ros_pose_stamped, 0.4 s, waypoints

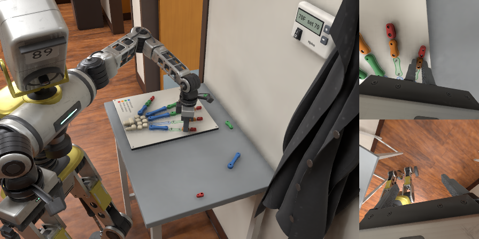R 264 -305 295, 0 0 -100, 0 -100 0, 110. L 319 403 28, -4 -4 -100, 35 -94 2, 15. Base. Camera 668 -577 910, -28 73 -63, 93 37 1
right_pose: {position: {x: 0.2645, y: -0.3049, z: 0.2946}, orientation: {x: -1.000, y: 0.001, z: 0.000, w: 0.000}}
right_gripper: {position: 0.1100}
left_pose: {position: {x: 0.3185, y: 0.4034, z: 0.0284}, orientation: {x: 0.984, y: 0.176, z: -0.023, w: 0.016}}
left_gripper: {position: 0.0151}
base: {forward: 0.0000, left: 0.0000, turn_left: 0.000}

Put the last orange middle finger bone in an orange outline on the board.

right_pose: {position: {x: 0.2643, y: -0.3049, z: 0.2948}, orientation: {x: -1.000, y: 0.001, z: 0.000, w: 0.000}}
left_pose: {position: {x: 0.3185, y: 0.4034, z: 0.0264}, orientation: {x: 0.986, y: 0.167, z: -0.022, w: 0.016}}
left_gripper: {position: 0.0251}
